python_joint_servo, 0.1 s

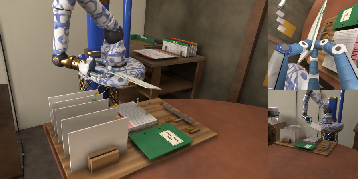R joints 69 43 -9 133 58 89 -11, 299 -129 233, 68 72 -16, 4 -25 -97, 0, tips 0 -11 146, 6 4 145, -4 4 145. Torso joints 549. Base. Camera 1071 -516 524, -77 51 -39, 53 84 6
arm.servo_j([1.202, 0.751, -0.158, 2.318, 1.011, 1.545, -0.198])
arm.gripper.move(0.000)
arm.move_thumb(0.000, -0.011, 0.146)
arm.move_index(0.006, 0.004, 0.145)
arm.move_middle(-0.004, 0.004, 0.145)
torso.move(0.549)
base.move(0.000, 0.000, 0.000)

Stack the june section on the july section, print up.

arm.servo_j([1.321, 0.995, -0.160, 2.338, 1.076, 1.562, -0.331])
arm.gripper.move(0.024)
arm.move_thumb(0.000, 0.012, 0.130)
arm.move_index(-0.020, -0.012, 0.122)
arm.move_middle(0.022, -0.012, 0.121)
